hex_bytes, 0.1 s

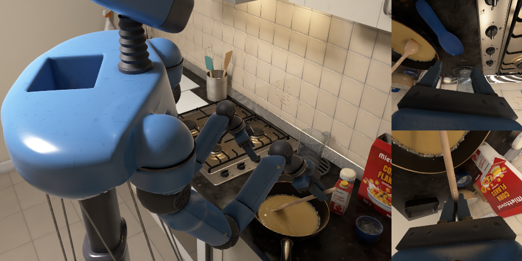R 407 877 938, 68 73 -12, 44 -27 86, 12. L 208 899 1218, 49 87 2, -4 0 100, 70. Base. Camera 1066, -1 55 84, 100 2 0

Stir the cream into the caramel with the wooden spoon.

80F76E7BC800800800FF880080080080080080041A800800800
